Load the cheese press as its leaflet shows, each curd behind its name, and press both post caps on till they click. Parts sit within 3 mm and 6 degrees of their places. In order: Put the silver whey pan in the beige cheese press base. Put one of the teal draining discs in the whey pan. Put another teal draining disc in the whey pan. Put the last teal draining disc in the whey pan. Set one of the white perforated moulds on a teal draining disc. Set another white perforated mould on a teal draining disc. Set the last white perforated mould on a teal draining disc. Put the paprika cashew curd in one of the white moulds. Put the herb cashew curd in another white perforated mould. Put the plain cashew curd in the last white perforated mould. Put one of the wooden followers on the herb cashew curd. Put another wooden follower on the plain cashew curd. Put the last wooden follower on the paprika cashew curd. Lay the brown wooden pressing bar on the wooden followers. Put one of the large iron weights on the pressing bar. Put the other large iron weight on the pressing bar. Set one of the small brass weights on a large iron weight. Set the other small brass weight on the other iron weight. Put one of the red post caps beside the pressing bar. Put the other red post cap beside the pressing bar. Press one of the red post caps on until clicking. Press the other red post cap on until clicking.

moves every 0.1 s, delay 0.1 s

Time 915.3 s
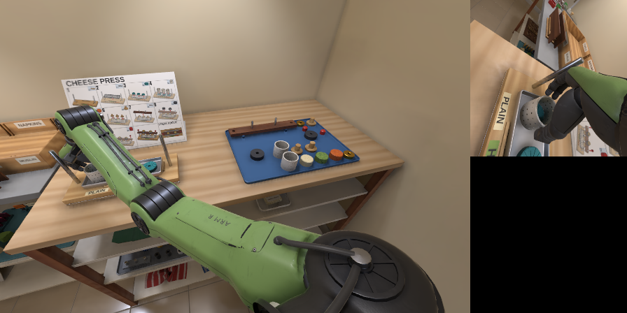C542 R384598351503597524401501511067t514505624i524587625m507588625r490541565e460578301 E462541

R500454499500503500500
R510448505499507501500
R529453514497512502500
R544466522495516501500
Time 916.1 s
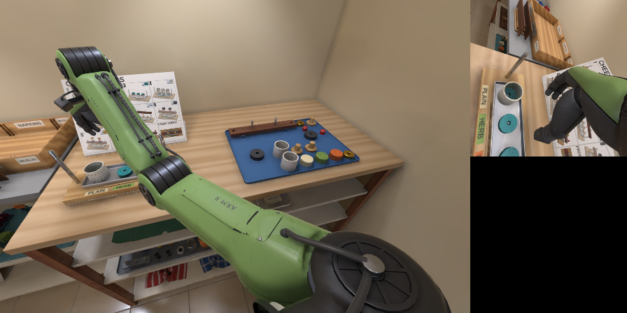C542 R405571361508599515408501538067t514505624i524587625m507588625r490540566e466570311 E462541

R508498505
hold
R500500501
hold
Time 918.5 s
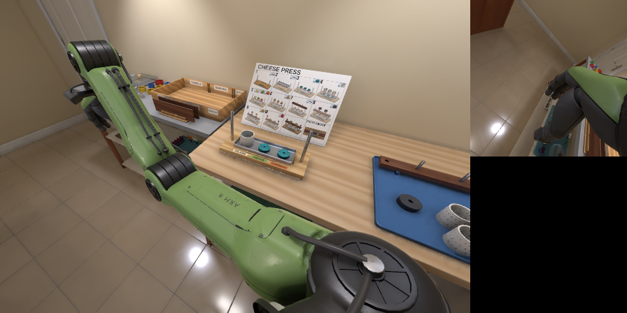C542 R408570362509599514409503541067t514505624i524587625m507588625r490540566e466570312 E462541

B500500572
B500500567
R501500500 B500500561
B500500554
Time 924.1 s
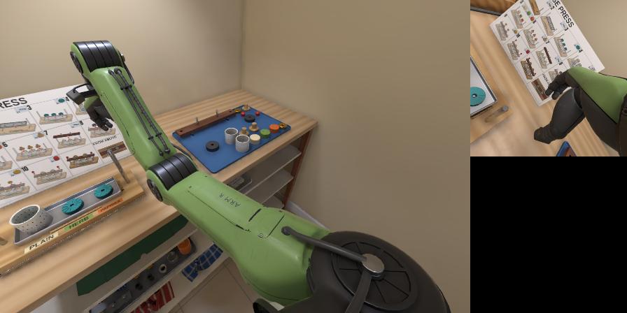C542 R409570363509599514409503541067t514505624i524587625m507588625r490541566e467570313 E462541

B500500460
R499499500 B500500466
B500500472
R499500499 B500500479
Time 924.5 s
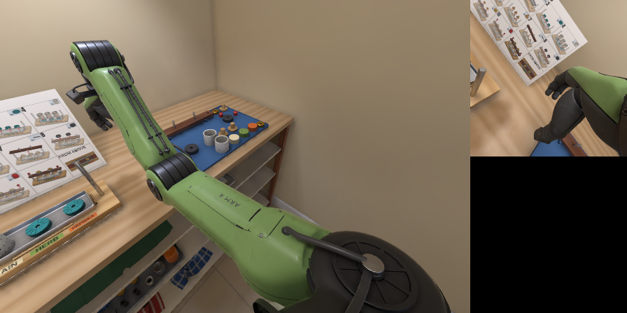C542 R409570363509599514409502541067t514505624i524587625m507588625r490541566e466570313 E462541

B500500485
R499500499 B500500492
hold
hold
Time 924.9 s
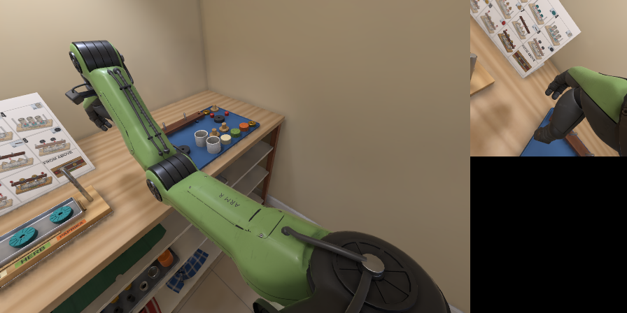C542 R409570363509599514409502541067t514505624i524587625m507588625r490540566e466570312 E462541

hold
hold
R508503505499503500500
R518506510498507500500
R532510518496512500500
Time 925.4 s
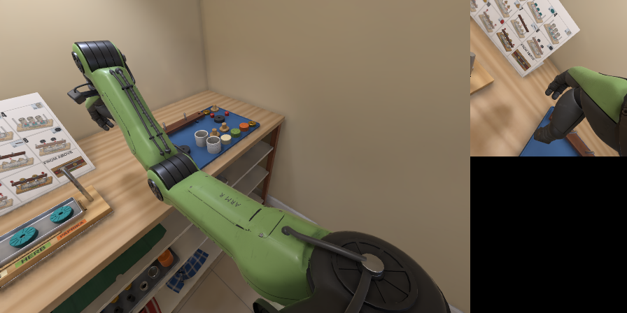C542 R412571365510599512411503545067t514505624i524587625m507588625r490540566e468572314 E462541

R542513524496516500500
R550516527495520501500
R554517529496523501500
R556517529496524502500
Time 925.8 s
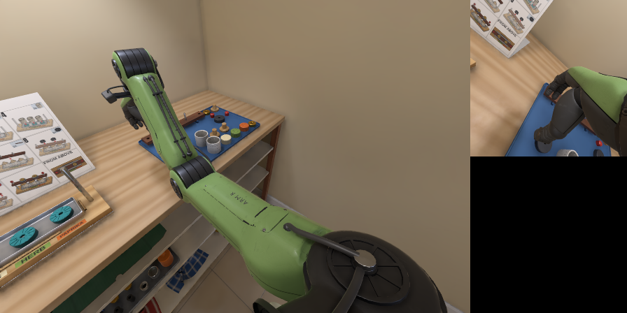C542 R431577375510599503426505568067t514505624i524587625m507588625r490541566e478580321 E462541

R556517529496525502500
R556518529497526502500
R556518529499526502500
R556519528501525503500
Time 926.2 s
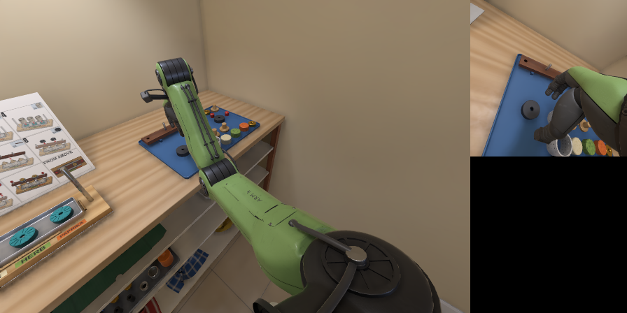C542 R454585386506600496456507589067t514505624i524587625m507588625r490540566e493587327 E462541

R554521528503524503500
R549525525504522503500
R540527521504519503500
R524526512502512502500
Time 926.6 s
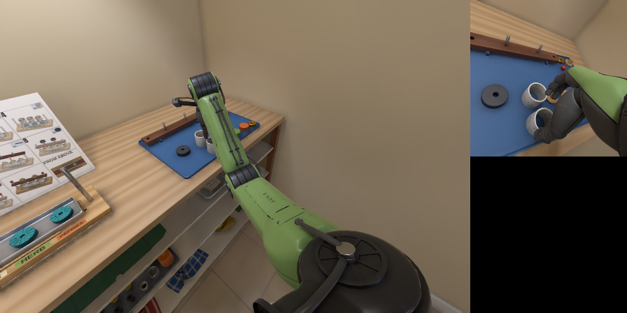C542 R473595397500600499486501599067t514505624i524587625m507588625r490541566e509595329 E462541

R510522505501505501500
R502513500500501500500
R501505499
R501500500500500500500
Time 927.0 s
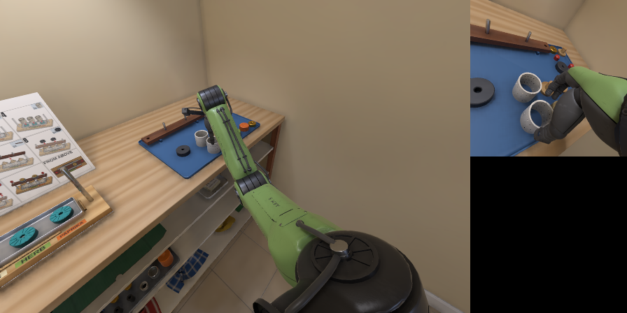C542 R476601398500600500491500600067t514505624i524587625m507588625r490541566e512599328 E462541

hold
hold
hold
R499506500
R499513501
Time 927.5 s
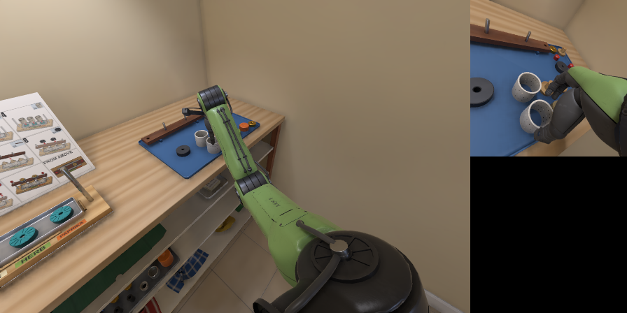C542 R476602398500600500491500600067t514505624i524587625m507588625r490540566e512599328 E462541

R499517500
R500515500
R500509500
R500503500500500500500
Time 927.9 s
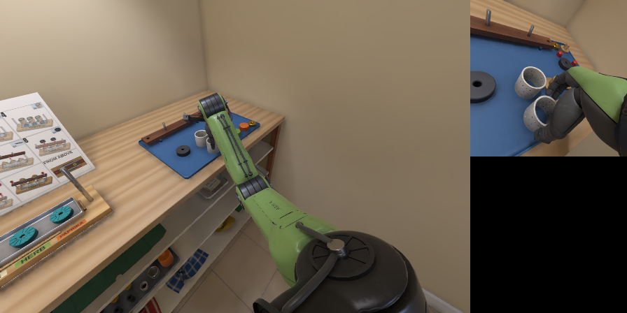C542 R476607399500600500491500600067t514505624i524587625m507588625r490541566e513602326 E462541

hold
hold
Rt501506500i500494500m500495500
hold
Rt500505500i500495500m500495500
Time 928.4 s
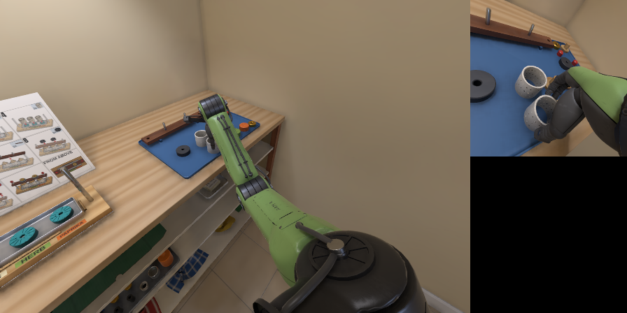C542 R476608399500600500491500600059t515510624i524583625m507584626r490541566e513602326 E462541

Rt500505500i500495500m500495500
Ri500495500m500495500
Rt500499500i499500500m500495500
Rt500504500i499499500m500499499
Rt501510500i499496500m500497499r500500498
Rt501516498i500493499m500495498r500500497
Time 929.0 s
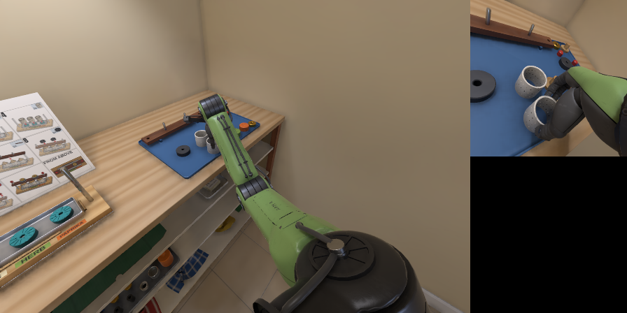C542 R476608399500600500491500600053t515512624i523580625m507580625r490541566e513602326 E462541

Rt501515498r500500497
R500494499t501515498i499491499m499492499r500500497
R499484498500499500500r500500497
R492473493500496500500r500500497
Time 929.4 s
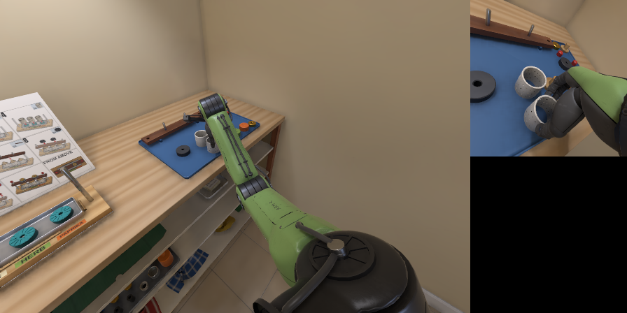C542 R476605398500600500491500600052t515513624i524580625m506580625r490541561e513601326 E462541

R479465485500490499500t500515498r500500497
R465464478499485499500
R454467476499482500500r500501497
R447471476499481501500
